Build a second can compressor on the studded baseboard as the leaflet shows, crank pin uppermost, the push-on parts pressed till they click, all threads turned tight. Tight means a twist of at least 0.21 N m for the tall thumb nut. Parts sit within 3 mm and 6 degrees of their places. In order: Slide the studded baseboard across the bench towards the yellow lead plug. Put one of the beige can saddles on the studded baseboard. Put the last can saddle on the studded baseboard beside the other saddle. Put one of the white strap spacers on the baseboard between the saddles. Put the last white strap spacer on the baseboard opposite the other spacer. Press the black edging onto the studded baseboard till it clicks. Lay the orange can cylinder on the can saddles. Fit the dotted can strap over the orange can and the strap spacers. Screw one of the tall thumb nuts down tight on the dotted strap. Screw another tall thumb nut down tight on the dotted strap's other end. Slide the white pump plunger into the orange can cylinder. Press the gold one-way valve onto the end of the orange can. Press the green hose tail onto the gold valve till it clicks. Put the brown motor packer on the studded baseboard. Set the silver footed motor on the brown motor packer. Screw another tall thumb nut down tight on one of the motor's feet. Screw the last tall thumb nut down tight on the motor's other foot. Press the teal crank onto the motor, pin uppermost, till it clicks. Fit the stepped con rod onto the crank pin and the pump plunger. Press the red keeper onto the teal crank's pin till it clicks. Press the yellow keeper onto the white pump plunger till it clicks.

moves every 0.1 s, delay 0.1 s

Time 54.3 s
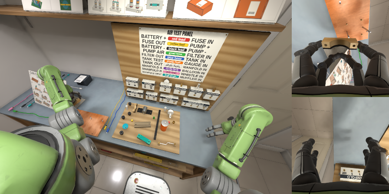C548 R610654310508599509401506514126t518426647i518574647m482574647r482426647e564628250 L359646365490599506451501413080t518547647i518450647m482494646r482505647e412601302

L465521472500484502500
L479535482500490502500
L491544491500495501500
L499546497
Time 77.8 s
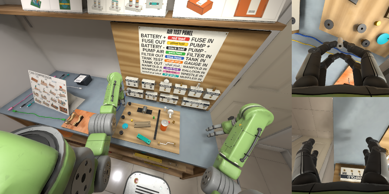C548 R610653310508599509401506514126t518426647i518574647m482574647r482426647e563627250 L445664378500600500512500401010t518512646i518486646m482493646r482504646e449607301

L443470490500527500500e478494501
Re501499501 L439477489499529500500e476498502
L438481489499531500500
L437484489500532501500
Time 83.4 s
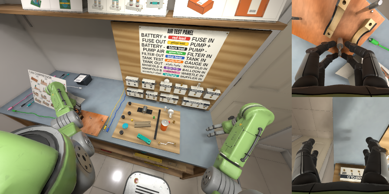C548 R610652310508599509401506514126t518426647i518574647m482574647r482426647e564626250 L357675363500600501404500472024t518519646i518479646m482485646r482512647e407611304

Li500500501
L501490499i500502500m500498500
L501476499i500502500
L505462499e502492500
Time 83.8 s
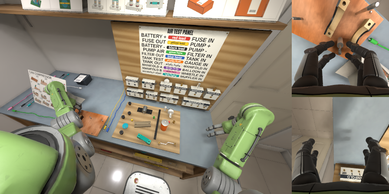C548 R610652310508599509401506514126t518426647i518574647m482574647r482426647e564626250 L357672363499600501404500472028t518522646i518477647m482479647r482522647e407611304

L513454499e505492501
L528461500501501500500
L547476501502501500500
L561490501502501499500
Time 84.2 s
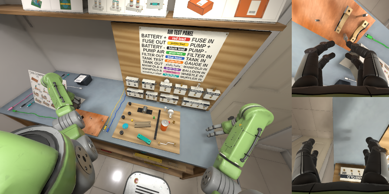C548 R610653310508599509401506514126t518426647i518574647m482574647r482426647e564626250 L365657364498600503404499473028t518522646i518478646m482478647r482522647e411610303

L565495502502501499500
L564497502503501500500
L564498501503502500500
L565498501503502499500
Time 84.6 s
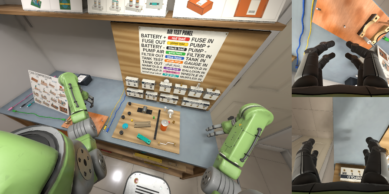C548 R610653310508599509401506514126t518426647i518574647m482574647r482426647e563626250 L390655365497600508403499474028t518522646i518478646m482478647r482522647e425616297

L564499502504502499500
L564500502504502499500
L565500502504501499500e526509487
L565500502504501500500e525509488
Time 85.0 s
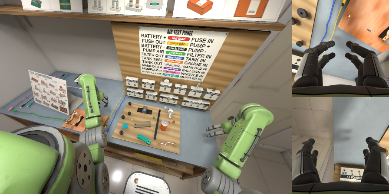C548 R610653310508599509401506514126t518426647i518574647m482574647r482426647e563626250 L417654367497599514403500477028t518522646i518478646m482478647r482522647e438620290

L564500502504502500500e523508489
Re501499501 L564500502504502500500e522507492
L564501501504502500500
L563501502505502500500
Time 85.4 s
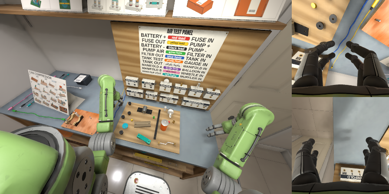C548 R610652310508599509401506514126t518426647i518574647m482574647r482426647e563626250 L444653368496598520402500479028t518522646i518478646m482478647r482522647e449623285

L563501502505502500500
L563502502505502500500
L562502502505502500500
L562502502505502500500
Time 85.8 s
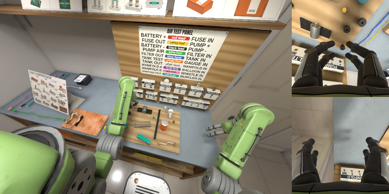C548 R610652310508599509401506514126t518426647i518574647m482574647r482426647e563626250 L471654369495596527402500481028t518522646i518478646m482478647r482522647e457624283

L562502502504502500500
L562502502504502500500
L562503502504502500500
L562504502505501500500
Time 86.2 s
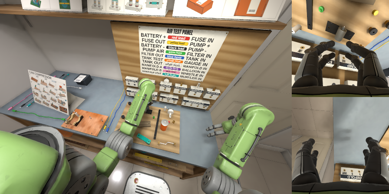C548 R610652310508599509401506514126t518426647i518574647m482574647r482426647e563626250 L497655371494594532401500484028t518522646i518478646m482478647r482522647e467624286

L562504503505501500500
L561505503504502500500
L560507504503502500500
L551510504503501499500
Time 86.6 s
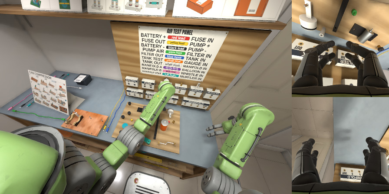C548 R610652310508599509401506514126t518426647i518574647m482574647r482426647e563626250 L524658373494593537401499486028t518522646i518478646m482478647r482522647e479620290

L537513505503501499500
L521512504
L507506502
hold
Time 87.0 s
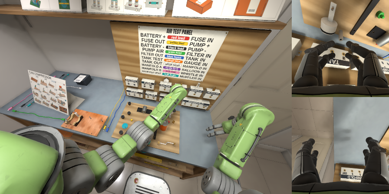C548 R609652310508599509401506514126t518426647i518574647m482574647r482426647e562626250 L538663375494592540401499486028t518522646i518478646m482478647r482522647e489617293

hold
hold
hold
hold
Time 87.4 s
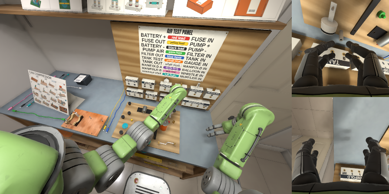C548 R610652310508599509401506514126t518426647i518574647m482574647r482426647e563626250 L538663375495591540401500487028t518522646i518478646m482478647r482522647e489617293

L497500500
hold
hold
hold
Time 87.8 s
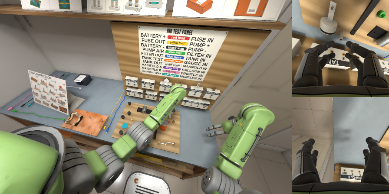C548 R609652310507599509401506514126t518426647i518574647m482574647r482426647e562626250 L537663375495591540401500487028t518522646i518478646m482478647r482522647e489617293

L498513505t500499500i500502500m500502500r500497499
L497525511t500495499i500508498m500508498r500491498
L497527512t500499500i500502500m500502500r500497500
L497520509t500495499i500507498m500508498r500492498
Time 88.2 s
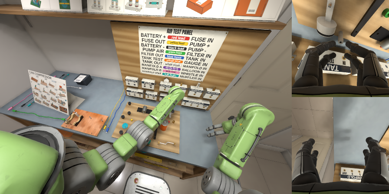C548 R609652310508599509401506514126t518426647i518574647m482574647r482426647e563626250 L537670378494592540401500486021t518519646i518482646m482482646r482517646e489618295

L498511504t500501501i500497501m500497501r500503501
Li500497501r500504501
hold
hold
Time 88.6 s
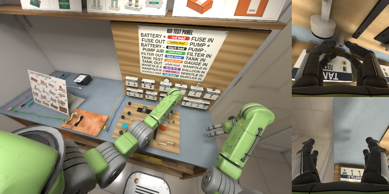C548 R609652310508599509401506514126t518426647i518574647m482574647r482426647e563626250 L537674380494591540401500487022t518519647i518481646m482481646r482518646e489619296

hold
hold
Lt500495500i500505500m500505500r500495500
hold
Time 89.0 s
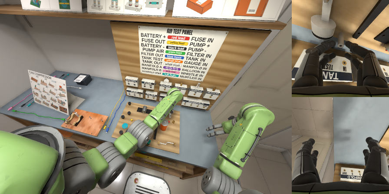C548 R609652310507599509401506514126t518426647i518574647m482574647r482426647e563626250 L537674380495591540401500487023t518519647i518480647m482480647r482520647e489619296

Lt500494500i500505500m500505500r500495500
Lt500495500i500505500m500505500r500495500
Lt500499500i500501500m500505500r500495500
Lm500505500r500495500
